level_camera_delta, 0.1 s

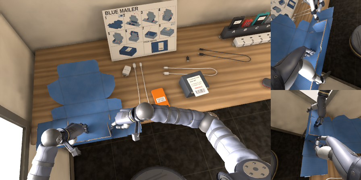R -57 909 256, 8 100 -5, -98 9 20, 0, tips 32 78 94, 30 110 121, 5 40 64, -10 38 59, -22 38 55. L -290 946 199, -16 97 -19, -55 -24 -80, 96, tips 16 9 123, 21 -106 124, 4 -106 125, -12 -107 122, -28 -103 103. Base. Camera 1777, -1 89 45, 100 1 0

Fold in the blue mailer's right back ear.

R529507529504501512500t500500500i499500500m500500500r500500500l501499500 L500515499494500501500t499499500i500500500m497480495r500500500l500499500 B500500500
